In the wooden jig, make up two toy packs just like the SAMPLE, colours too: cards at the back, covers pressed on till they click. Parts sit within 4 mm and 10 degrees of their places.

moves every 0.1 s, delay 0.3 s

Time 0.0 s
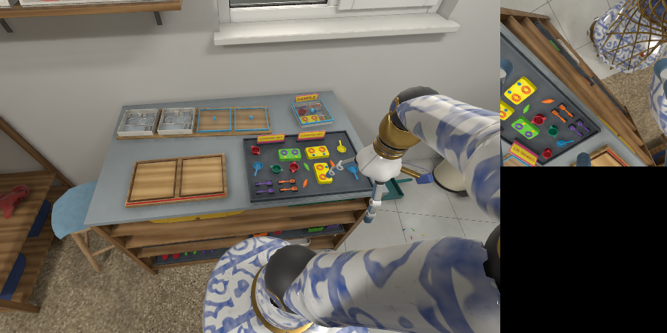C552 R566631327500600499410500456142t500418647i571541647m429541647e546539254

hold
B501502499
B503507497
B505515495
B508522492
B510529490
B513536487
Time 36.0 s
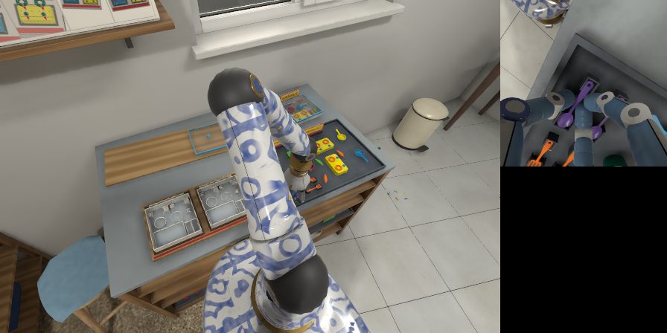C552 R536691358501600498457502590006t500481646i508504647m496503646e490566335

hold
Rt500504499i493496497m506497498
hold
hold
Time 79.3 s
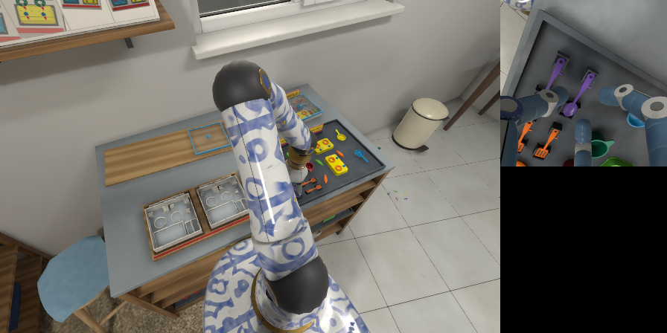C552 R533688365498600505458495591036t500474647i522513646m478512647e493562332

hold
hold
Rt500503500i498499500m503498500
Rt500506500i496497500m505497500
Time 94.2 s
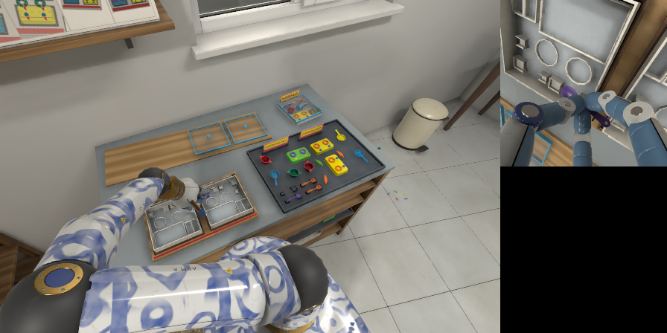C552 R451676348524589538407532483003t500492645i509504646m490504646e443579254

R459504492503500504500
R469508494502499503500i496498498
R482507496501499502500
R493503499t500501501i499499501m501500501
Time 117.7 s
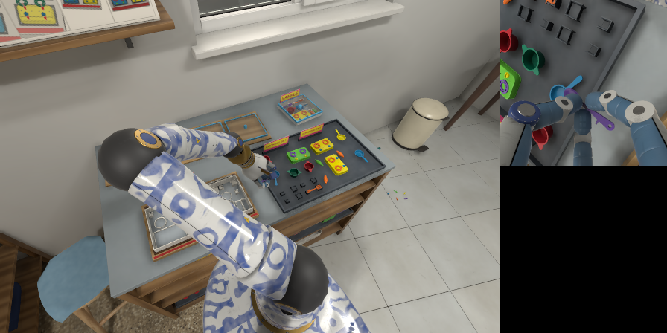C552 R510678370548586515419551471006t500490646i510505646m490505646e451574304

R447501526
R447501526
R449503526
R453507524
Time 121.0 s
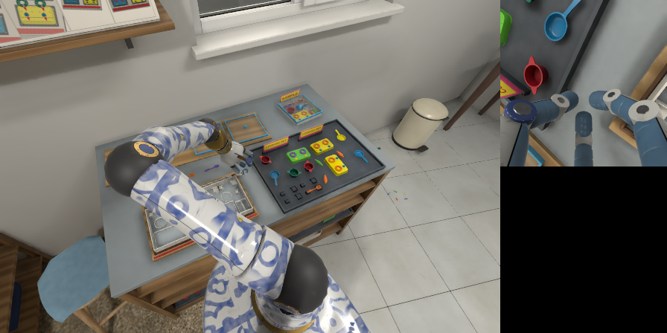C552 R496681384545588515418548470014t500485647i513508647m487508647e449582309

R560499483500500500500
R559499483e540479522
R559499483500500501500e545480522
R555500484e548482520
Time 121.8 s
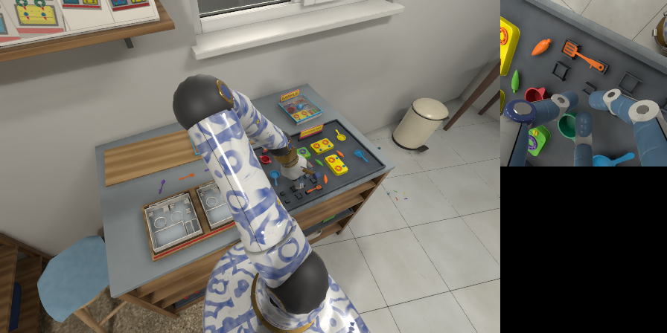C552 R544680370544589514417546469014t500485647i513508647m487508647e480562326

hold
hold
hold
R501504502
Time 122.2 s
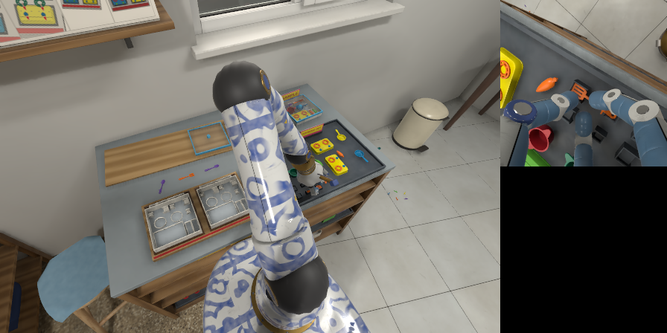C552 R558685366544589514417546468014t500485647i513508647m487508647e493562332

R501509503501500501500
R501510502
R501509500
R500507500
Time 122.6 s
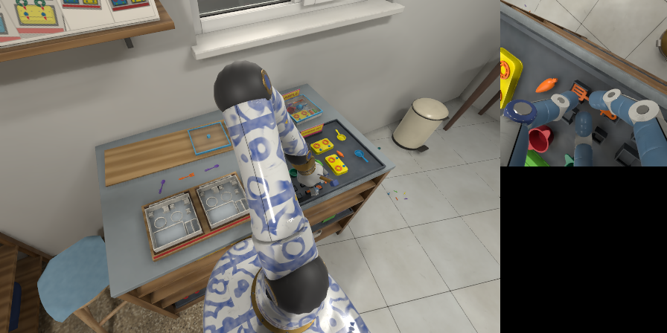C552 R558686366544589514417546469014t500485647i513508647m487508647e494562333

R500506500
R500504500
R500502500
hold
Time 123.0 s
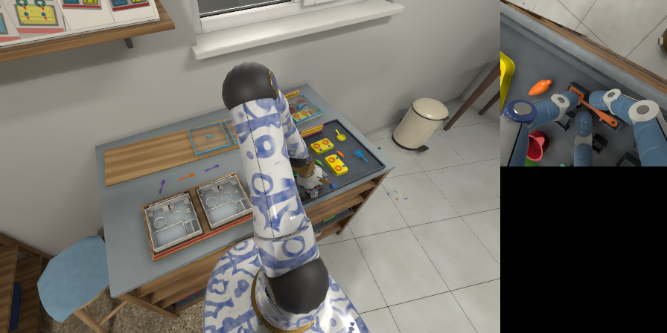C552 R558690367543589515417545469014t500485647i513508647m487508647e497564336

R500501500i499500500
hold
Rm500501501
R500501499500500499500t500503500i498500501m502500501
R500501499500499498500t500505500i496498501m504498501
R499501498501499497500t500503499i498499499m503499499
R500501499501500497500t500502498i497499498m503499498
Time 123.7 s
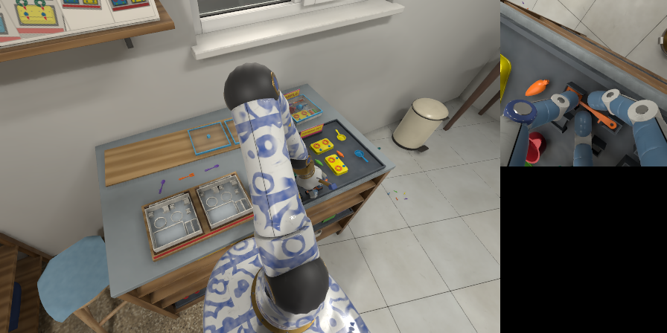C552 R558691367543589515417545469012t500485647i512506646m488506646e497564336

R500501499
hold
R500500500
hold
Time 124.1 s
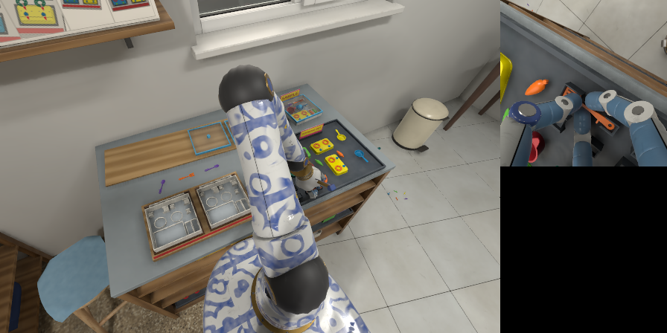C552 R558691366546587516418549469006t500489646i510505646m490504646e494566336

hold
R500499500
R500497500
R500494500
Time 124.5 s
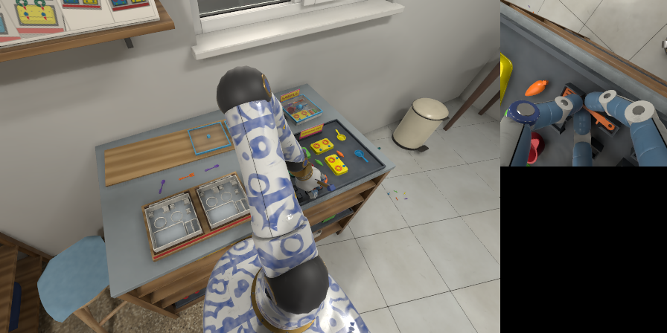C552 R558691366546587516419549469006t500490645i510505646m490504646e494566336

R500492500
R498488501
R498489501
hold
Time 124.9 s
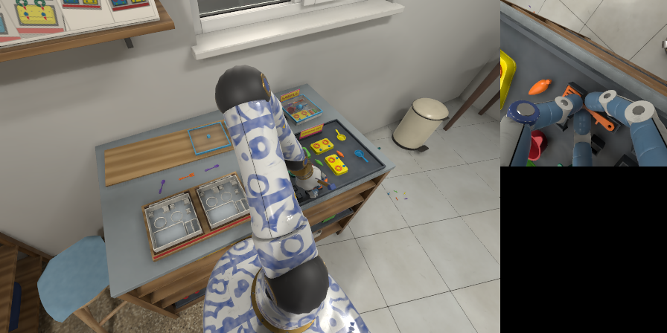C552 R558690366546587516419549469006t500490645i510505646m490504646e493565335

hold
R499496500
R495492502499500500500
R480493509
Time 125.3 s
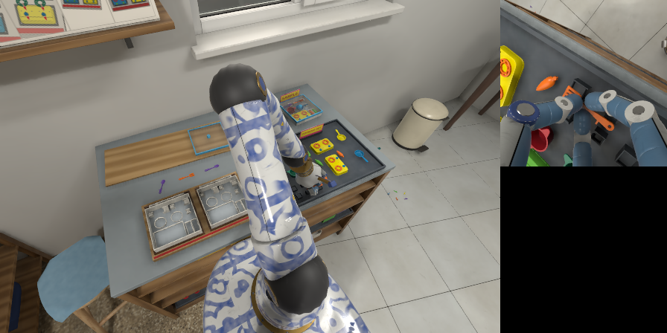C552 R557686366546587516418549469006t500490645i510505646m490504646e491563333

R464497518
R452499524
R447500525
R445500526e455526483
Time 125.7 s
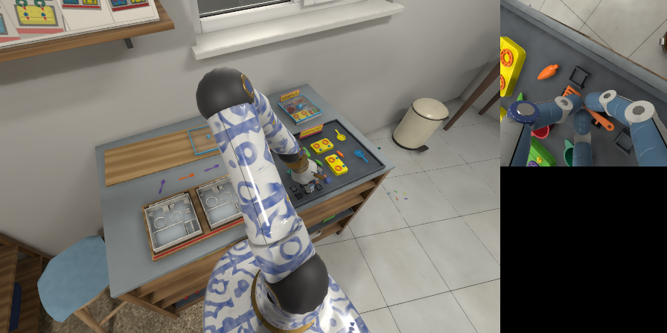C552 R551684369546587515418548469006t500490645i510505646m490504646e486563331

R445500527e461527484
R446501527e468527486
R446501527e475526489
R446500527e481524492
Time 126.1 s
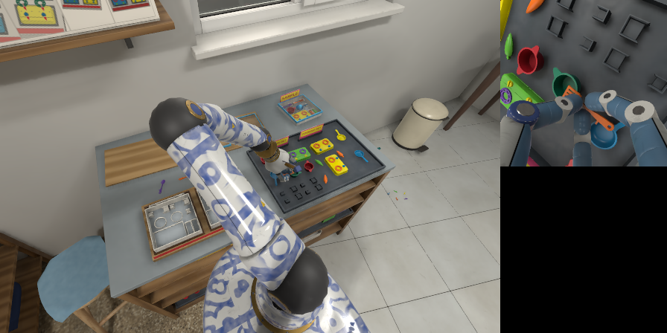C552 R529683381546587516419549469006t500490645i510505646m490504646e466573324

R446500527e485524496
R448500526e489523500
R450502525499500501500e493524504
R457506522
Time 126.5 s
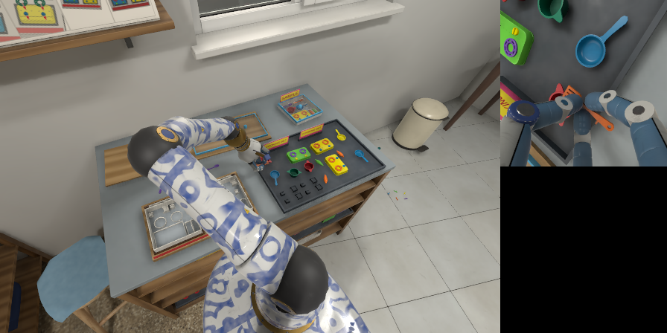C552 R505683392547587516419549469006t500490645i510505646m490504646e454584319

R466510518
R480515511
R492518505
R499515502
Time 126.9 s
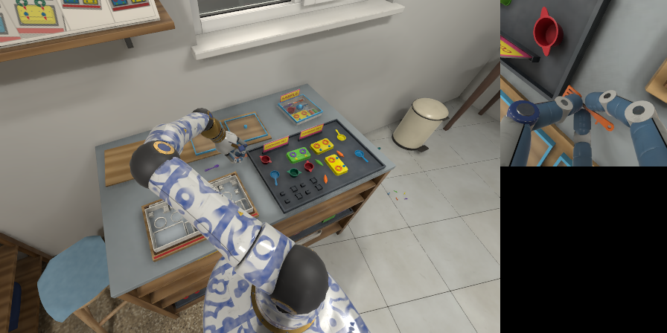C552 R485685402547587515419549469006t500490645i510505646m490504646e450595320

R500509501
R500504500
R500502500
Rt500499501i499500500m501501500
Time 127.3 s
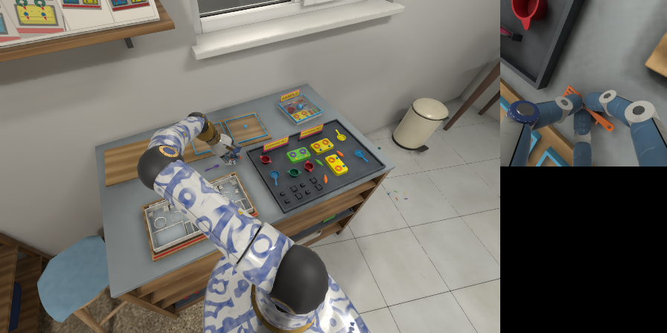C552 R481692405546587515418549469006t500490645i510505646m490504646e450601322

Rt500497501i501502500m499502500
Rt500496502i503503501m498503501
Rt500496501m498503501
hold
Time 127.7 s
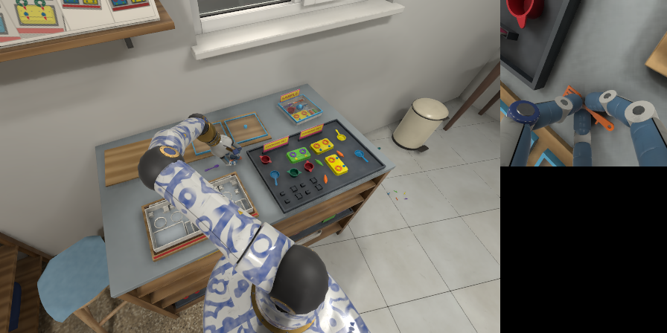C552 R481692405546587515418548469007t500489646i510505646m489505646e450602323

Rm499501500
R500498500
R500489500501502501500m499501500
R500481500503506503500
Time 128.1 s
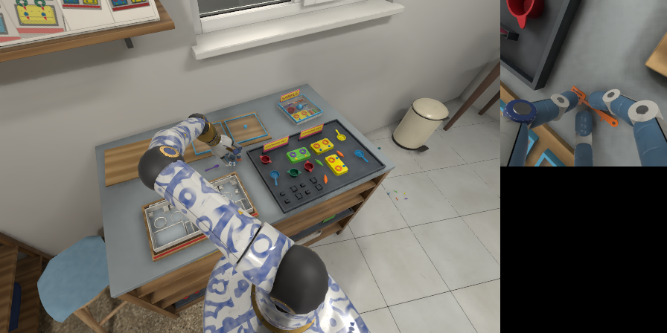C552 R481692405546587515418548469013t500485647i513507647m488507647e450602323

R500482500506515507500
R500487500508525512500e505489503
R501491500508529514500e507490505
R501492500507530514500e508490506
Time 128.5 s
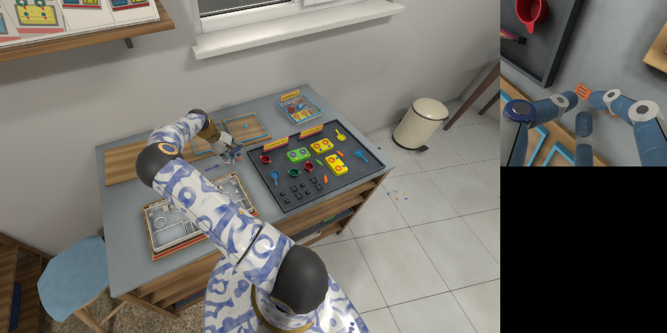C552 R481687405544589515415546476014t500485647i513508647m487508647e451599322

R501492500506531514500e509491507
R500493501505531513500
R501493501504531513500m500499500
R501493501503532513500
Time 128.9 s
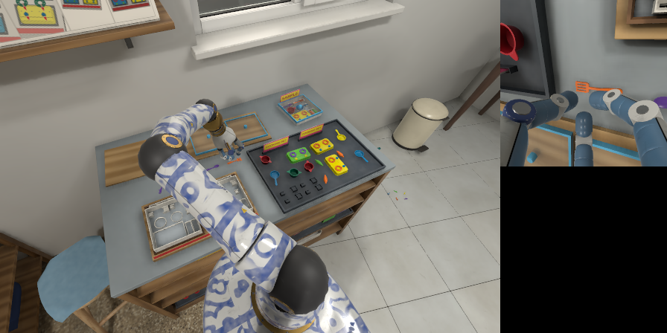C552 R481684405531595510406528520014t500485647i513508647m487508647e453594323

R501493500501532512500
R500492500500532512500e509495507
R500491501499532511500
R501492501498530510500
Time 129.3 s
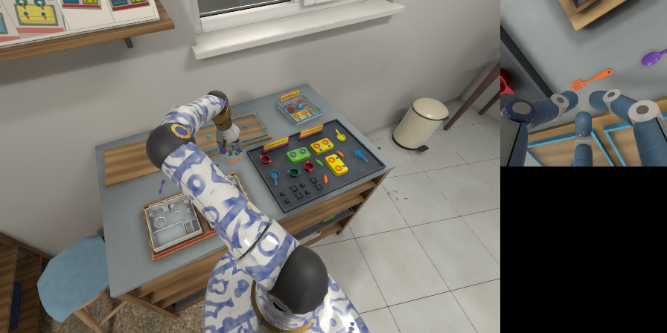C552 R480681405515599505423509563014t500485647i513508647m487507647e457590327

R501495500499518507500
R500498500500506503500
R500499500500501500500
hold
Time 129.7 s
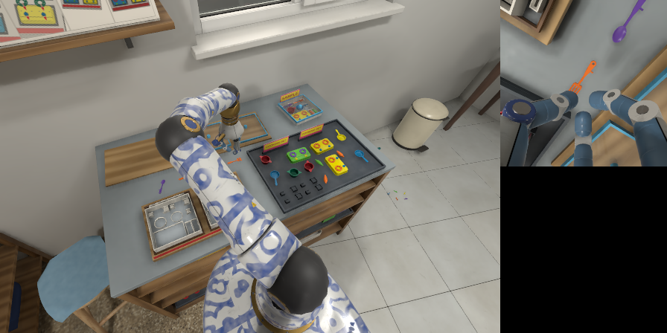C552 R480678405501600500458500591014t500485647i513508647m487507647e462588330

hold
Rm500501500
Rt500491503i508505503m492505503
Rt500469506i527515506m473516506
Rt500451504i545526503m455526503
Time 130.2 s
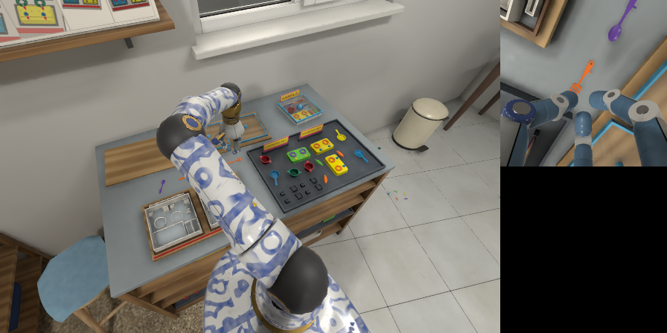C552 R480678405500600500460500592014t500485647i513508647m487507647e462587330

Rt500450498i548527497m453527497
Rt500463494i533519494m467519494
Rt500481494
hold
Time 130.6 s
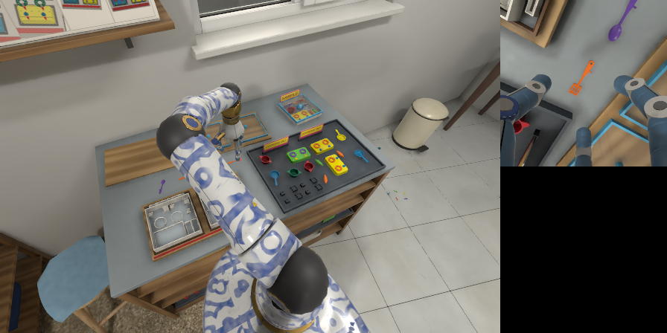C552 R480678405500600500460500591093t500445653i546527653m453527653e462587330

Rt500498499
Rt500506500i499499499m501499499
Rt500514500i493496499m507496499
Ri491495500m510494500
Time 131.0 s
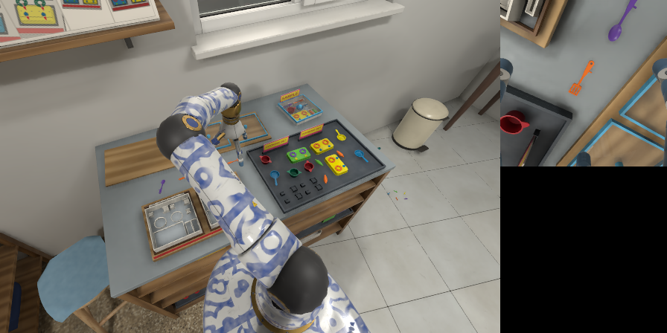C552 R480678405500600500460500591142t500418646i570540647m430541647e462587330

R499500500499500501500t500509500i491495500m510494500
Rt500506500i491495500m510494500
R500503500500500500500i491495500m510494500
R500507500t500504500i491495500m510494500
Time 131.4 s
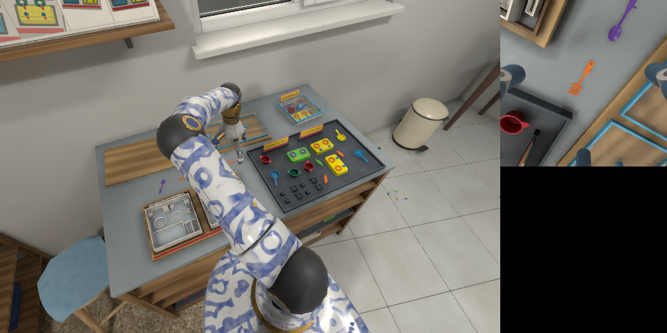C552 R480678405500600500460500591128t500430647i563536647m437536647e462587330

R500509500t500506500i491495500m510494500
R500511500t500507500i491495500m510494500
R500511499t500508500i491495500m510494500
R500511499t500508500i490494499m510494495
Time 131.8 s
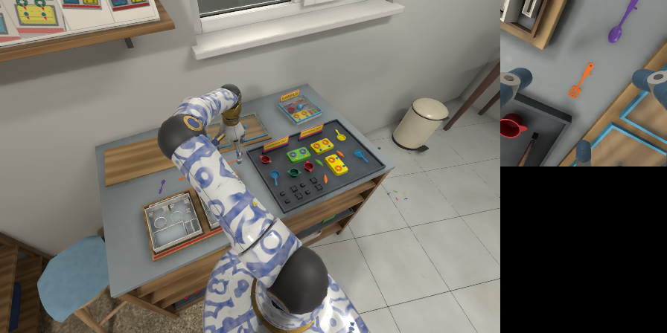C552 R480680405500600500460500591103t500437647i551530647m450528647e463588331

R500510500t500508500i490494495m510494491
R500509500t500508500i490494490m511494487
R500508500t500509497i489494487m510495490
R500506500t500511493i490495491m510495495e498506501
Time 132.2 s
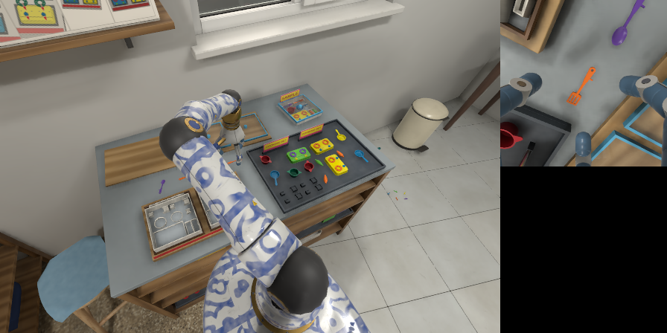C552 R480684404500600500460500591077t500447647i540523646m464521644e463590332

R500503500t500512489i491495496m509495499
Rt500512489i491495499m510494500
Rt500510493i491494499m505497500
Rt500507497i495497500m504497500
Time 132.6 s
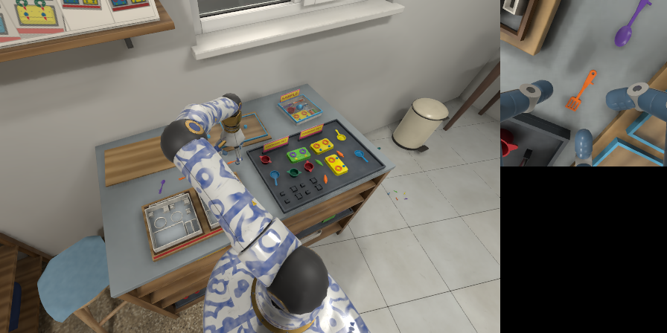C552 R480687404500600500460500591052t500458644i527516634m475515633e462593333

Rt500506499i496498499
Rt500505500i498499500
Rt500504500
Rt500507500
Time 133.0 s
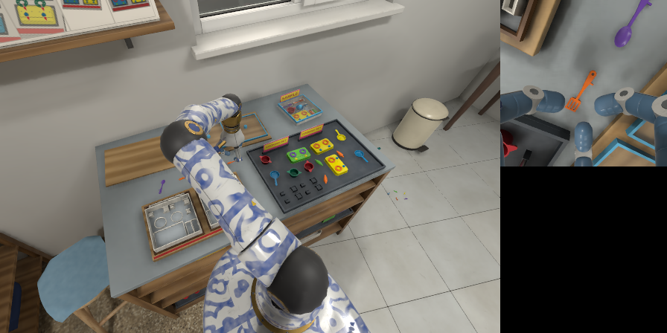C552 R480688404500600500460500591028t500473633i517510633m484509633e462593332

R500502500t500502499i498499499m502499498
R500508499t500506496i491494494m509495494
R500512499t500501499i498499499m501500499
R500513499t500506498i494496496m506497496
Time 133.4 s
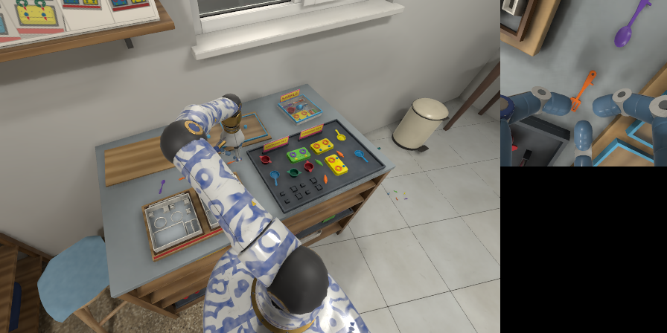C552 R480688404500600500460500591021t500480633i516509633m485508633e462593333

R500512500500499500500t500500502i505503503m495503503
R500512500
R500510500t500498502
hold
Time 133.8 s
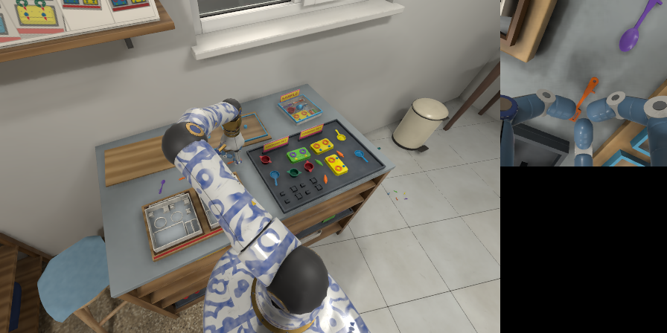C552 R480693404500600500459500591010t500484630i510506629m490506629e462595333

hold
hold
hold
hold
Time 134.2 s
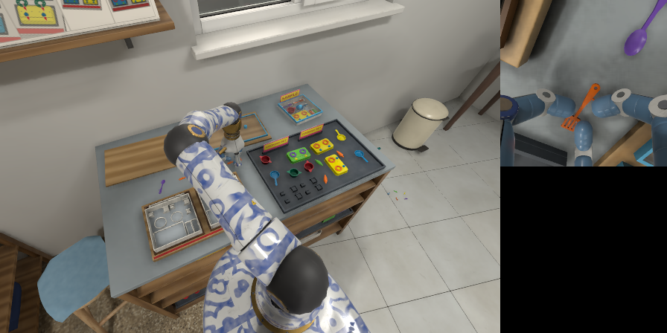C552 R480696404500600500459500591019t500483633i515509632m485509632e462597334

R501500499
R501501499501500500500
hold
R500501500
hold
R500501500
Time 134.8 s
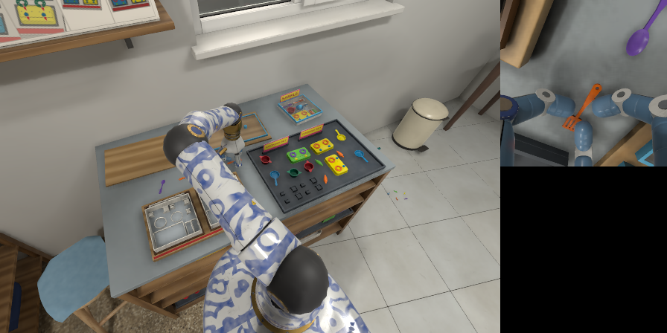C552 R480696404500600501459499591019t500482633i515509632m485509633e462597334

hold
R500501500
hold
hold
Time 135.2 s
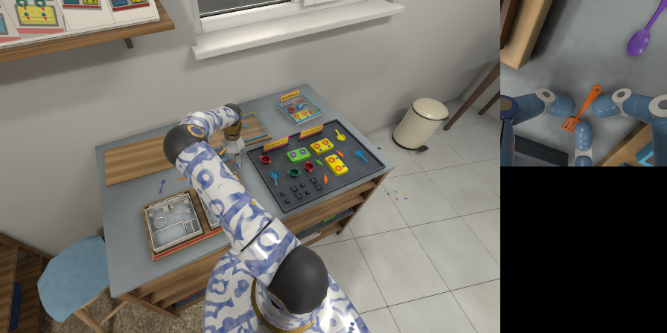C552 R480697404500600501459499591019t500482633i515509632m485509633e462597334

hold
hold
R500500500
hold
R500501500
hold
R500501500
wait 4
R500499500
R500498501
R500498502
R499500503
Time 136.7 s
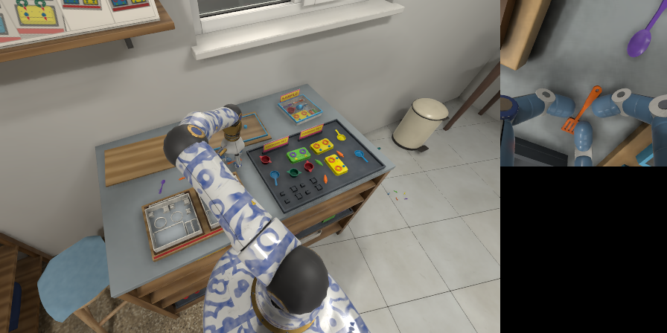C552 R480697404500600501459499591019t500482633i515509632m485509632e462597334

R499502503
R500503501
hold
hold
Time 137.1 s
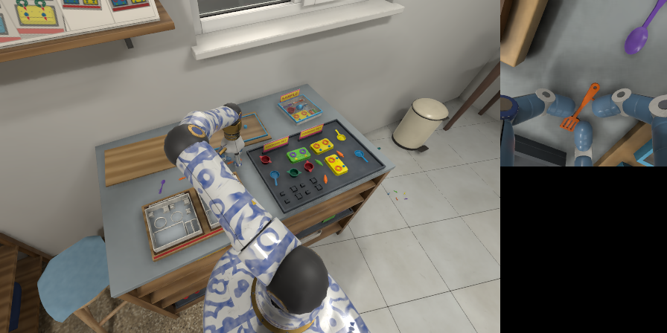C552 R480697405500600501459499591019t500482633i515509632m485509633e462598334

R499501500
hold
Rm499501502
hold
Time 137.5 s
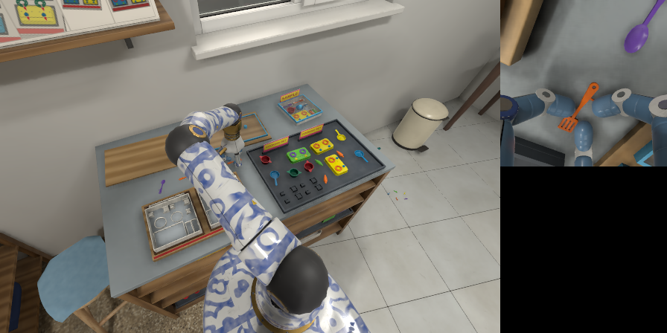C552 R480697405500600501459499591019t500482633i515509632m485508632e463598335

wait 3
Rm498502503
R500500500
hold
R500501500
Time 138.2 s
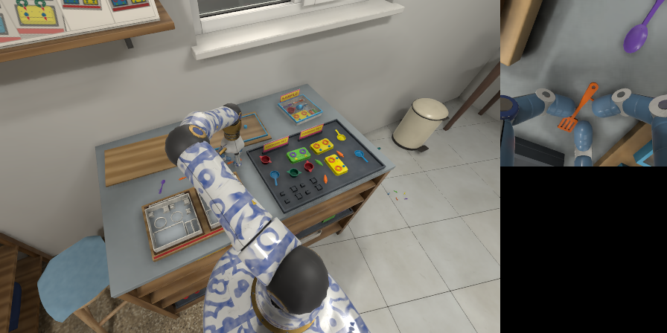C552 R480697405500600501459499591019t500482633i515509632m485508632e463598335

hold
Rm497502503
hold
Rt500503500i498499500m501500502
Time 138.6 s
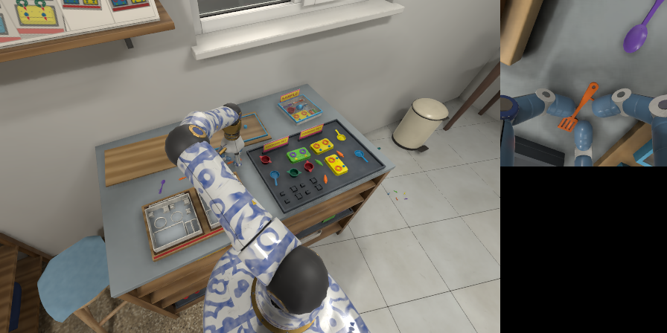C552 R480697405500600501459499591019t500482633i515509632m485508632e463598335

Rt500502499i498499499m502499499
Rt500503498i495497497m504498497
Rt500503498m504498497
hold
Rm502499500
